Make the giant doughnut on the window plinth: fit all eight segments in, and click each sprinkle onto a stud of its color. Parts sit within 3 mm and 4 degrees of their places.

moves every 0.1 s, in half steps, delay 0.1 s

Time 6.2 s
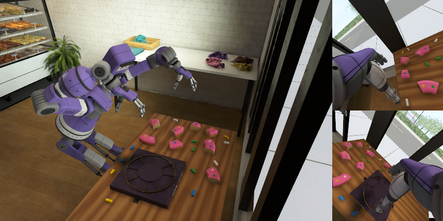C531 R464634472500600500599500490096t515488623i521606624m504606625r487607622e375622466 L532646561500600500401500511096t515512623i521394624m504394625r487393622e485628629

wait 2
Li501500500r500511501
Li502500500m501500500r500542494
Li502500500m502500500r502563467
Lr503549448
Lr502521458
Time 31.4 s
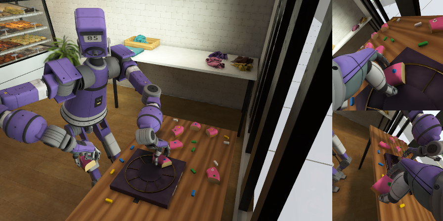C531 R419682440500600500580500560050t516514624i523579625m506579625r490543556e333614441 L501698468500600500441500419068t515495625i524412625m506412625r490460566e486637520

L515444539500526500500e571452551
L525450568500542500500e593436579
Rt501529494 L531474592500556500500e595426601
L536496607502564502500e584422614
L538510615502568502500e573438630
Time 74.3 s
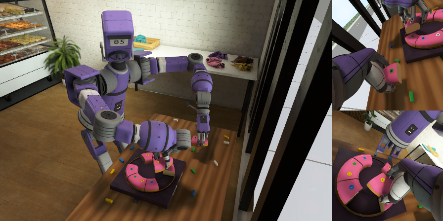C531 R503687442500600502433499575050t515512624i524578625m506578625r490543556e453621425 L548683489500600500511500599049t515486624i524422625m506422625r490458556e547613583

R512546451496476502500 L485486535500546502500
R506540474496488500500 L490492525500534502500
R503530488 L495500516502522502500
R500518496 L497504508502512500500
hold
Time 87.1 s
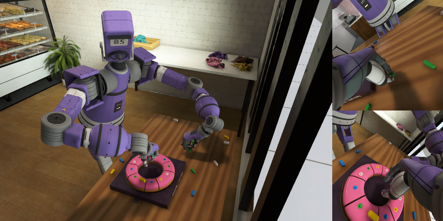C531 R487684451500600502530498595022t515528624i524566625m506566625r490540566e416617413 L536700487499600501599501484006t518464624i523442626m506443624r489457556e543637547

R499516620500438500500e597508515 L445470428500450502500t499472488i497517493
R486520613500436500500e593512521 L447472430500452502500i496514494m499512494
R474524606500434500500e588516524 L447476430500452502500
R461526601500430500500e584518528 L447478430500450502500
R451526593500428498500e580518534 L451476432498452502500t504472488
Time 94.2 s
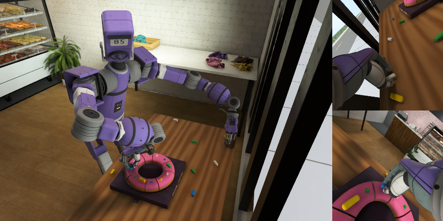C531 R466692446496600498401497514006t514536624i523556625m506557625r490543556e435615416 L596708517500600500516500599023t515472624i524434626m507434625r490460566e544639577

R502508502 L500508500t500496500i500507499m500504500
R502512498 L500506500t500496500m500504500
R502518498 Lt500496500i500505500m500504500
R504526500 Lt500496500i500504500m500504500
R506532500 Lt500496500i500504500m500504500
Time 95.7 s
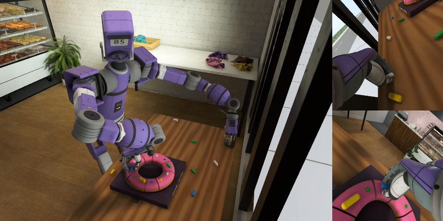C531 R466694446496600499401497514022t515528624i525564625m507566625r490541561e435617416 L596709517500600500516500599006t514464623i522443625m507442624r490459559e544640577

R500498500r500499505 L496494498t506465482i497520491m499517491
R500494500 L488486495500498500500t505468484i496518492m500516492r500499498
R500490500 L467476486500494500500t505469485i494515493m498515492
R498486500 L444470474500488500500t506471487i495513494r500499499
R494482502 L415470460500484500500t508472488r500499499e493468564
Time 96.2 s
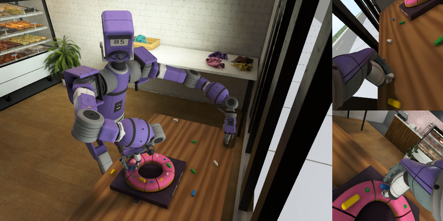C531 R466692446496600499401496514023t515527624i524565625m507566625r490540566e435616416 L590705514500600500512500599006t513464623i523444625m506441625r490458556e544637585

R490478503e490482497 L395470452498482502500t507473488m499515492
R479476507500504498500 L383474448498480502500m500513494
R469476510500506498500 L380474445498478502500t505473488
R455486515502510498500 L380478443498478502500i497514494
R443494516502512498500 L378478443498478504500
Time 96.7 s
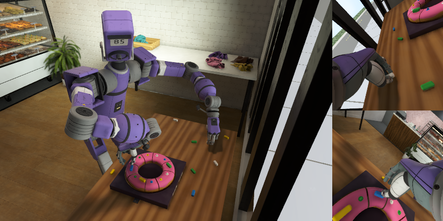C531 R460687448498600499402498518023t515527624i524565625m507566625r490540566e428612415 L561698501500600499494501600007t515464624i523443625m507442625r490457555e542630594

R439506518502512498500 L378480443498478504500t504474489
R441516518500510498500e450506492 L380478443498478502500
R451526517500510498500e460510495 L382478443498478502500
R461532511500508500500e470512496 L382480443498478502500
R473534508502506500500 L384478444498478500500
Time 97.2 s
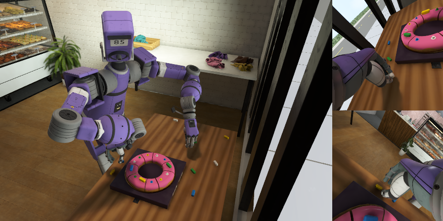C531 R446691452500600499404500527023t515527624i524565625m507566625r490540566e416615413 L530692486499600498475502597007t515465624i523443625m507442625r490457555e545635583

R481536507 L380482443500478500500
R488532503500502500500 L387482448498478500500e494536381
R492530501 L393486450498480502500
R496524500 L415490460500484500500
R498522502 L430496469500486500500
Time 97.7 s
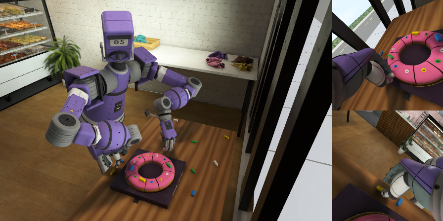C531 R443700453499600500404500529023t515527624i524565625m507566625r490540566e415619413 L502688473500600497458503591007t515465624i523443625m507442625r490457555e542645554

R500518500 L453502479
R500514500 L473506488500496500500
R500508500 L490510495500498500500
R500504500 L498514500
R500502500 L502512500
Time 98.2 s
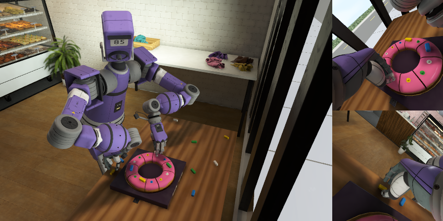C531 R443703453500600500404500529023t515527624i524565625m507566625r490540566e416621413 L495690470500600496454503589007t515465624i523443625m507442625r490457555e539649546

L500506500
hold
hold
R496508502 L498502500t505470486i498516493m498515492r500500501
R494516504 L496506498t507460478i496521490m498520489
R492522503 L496512498t507459476i496522489e498500496
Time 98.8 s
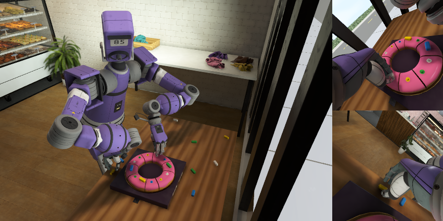C531 R442704453500600500404500529023t515527624i524565625m507566625r490540566e416622413 L495691470500600496454503589006t515464624i524444625m506442625r490457556e538649546

R494522502 L498512498t507458475i493521490m499521488
R498516500500500498500 L500508498t507457475
R500512500t500504500i500497500m500498500 L500506498i495523489
R500508500t500506500i500495500m500495500 L502506500
R500506500i500495500 L504506502
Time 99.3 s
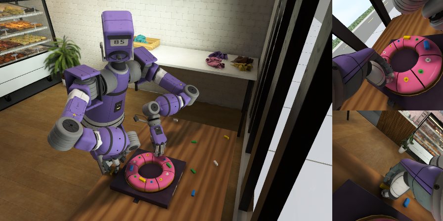C531 R441708454500600500404500529019t515530625i524564625m507565625r490540566e416624413 L495692469500600496454503589006t515464624i524444625m507442624r490457556e538649546

Rt500505500i500495500m500495500 L502508502
Rt500505500i500495500m500495500 L500512502i496524488r500500499
Rt500505500i500494500m500495500 L500518504
Rt501509497i499496498m499497498 L500526506
Rt503527489i497488495m499489494r500500498 L499532508
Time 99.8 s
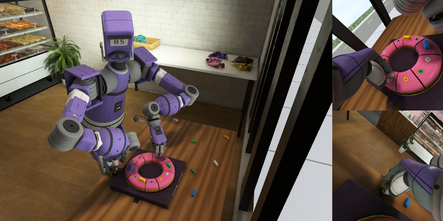C531 R441709454500600500404500529009t515534625i525558626m507559626r490540566e416624413 L495693470500600495454504589006t515464624i525444625m507443624r490457555e538650547

Rt506541477i495481490m499482489r500500497 L499534508t505467484i495517492m498516492
Rt507543474i495478489m499479488r500500497 L498522504t502488496i498506498m499506498
Ri498475488r500500497 L500512502t501501500i501500500m501500500
Rt505541475r500500497 L502504500t501502500i502499500m501500500
Rr500500497 L500500498t501502500i501499500m501499500
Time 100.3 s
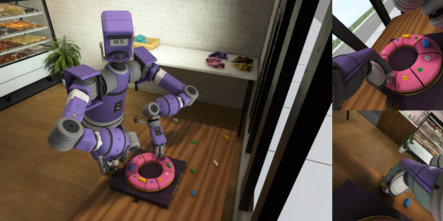C531 R441709454500600500404500529005t516538624i523559626m505558624r490540561e416624413 L495694470500600496454504589009t515465624i525442626m507441625r490457555e538651547

Rr500501497 L500500498t500502500i500498499m500499499
Lt500505500i500494499m500495499r500501502
Lt500507500i499493500m500493500r500501505
R500502500r500501498 Lt501506501m500495501r500503506
Lm500499501r500502506
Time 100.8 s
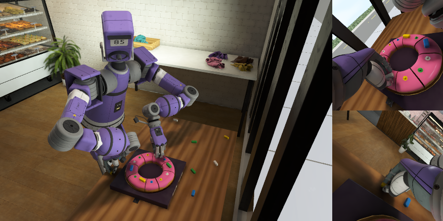C531 R441709454500600500404500529005t516538624i522559626m504558624r490541558e416624413 L495694470500600496454503589022t515472624i524436625m507434624r490458559e538651547

Lt500500501r500501505
Rt503536480i497476489m501482491r500501499 L500498500502502498500r500500504
Rt502533482i498478490m501484492 L500496500504504496500t500498500
Rt501531484i497480491 L498494500506508494500
Rt501530486m503486493 L498494500508508495500
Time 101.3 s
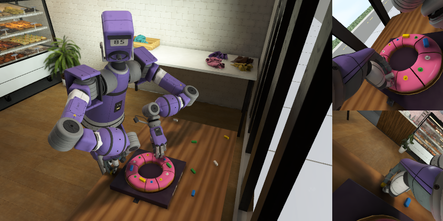C531 R441709454500600500404500529006t515537624i518559625m505558625r490543556e416624413 L495694470501600498456502590023t515473625i524434625m507434625r490460566e538650545

Rt499529486m499487494 L498496500506508494500t500494500i500505500m500505500
Rt499529487i501483493m498487494
Rt500528487 L500502500t500494500i500505500m500505500
Ri499485494 Lt500494500i500505500m500505500
Rt503528488i498488495 Lt500495500i500505500m500505500
